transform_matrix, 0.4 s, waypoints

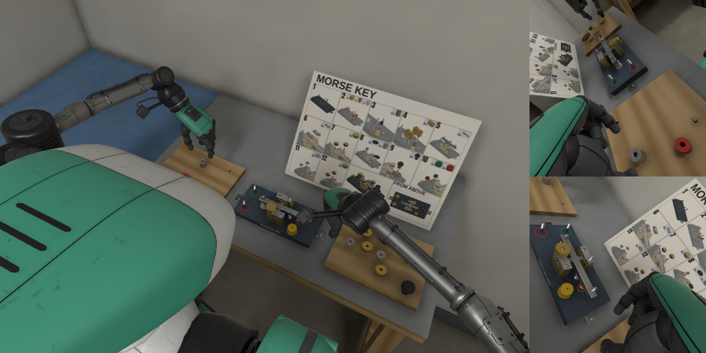R 449 -146 116, 0 0 -100, 85 52 0, 20, tips 15 22 124, 15 72 125, 6 43 74, -10 40 66, -22 39 60. L 541 268 78, 0 0 -100, 3 100 0, 32, tips 15 -15 124, 15 -79 126, 6 -44 74, -10 -40 66, -21 -39 59. Base. Camera -45 -220 849, 58 28 -77, 44 -90 1
right matrix: -0.521 0.853 0.003 0.449 0.853 0.521 -0.003 -0.146 -0.004 0.001 -1.000 0.116; gripper: 0.020; thumb: 0.015 0.022 0.124; index: 0.015 0.072 0.125; middle: 0.006 0.043 0.074; ring: -0.010 0.040 0.066; little: -0.022 0.039 0.060
left matrix: -1.000 0.031 -0.004 0.541 0.031 1.000 -0.001 0.268 0.004 -0.001 -1.000 0.078; gripper: 0.032; thumb: 0.015 -0.015 0.124; index: 0.015 -0.079 0.126; middle: 0.006 -0.044 0.074; ring: -0.010 -0.040 0.066; little: -0.021 -0.039 0.059
base: 0.000 0.000 0.000

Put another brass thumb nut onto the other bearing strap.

right matrix: -0.779 0.627 0.000 0.442 0.627 0.779 0.002 -0.279 0.001 0.002 -1.000 0.109; index: 0.015 0.071 0.125; ring: -0.010 0.040 0.065
left matrix: -1.000 0.031 -0.003 0.541 0.031 1.000 0.000 0.268 0.003 0.000 -1.000 0.078; thumb: 0.015 -0.014 0.124
base: 0.000 0.000 -0.001
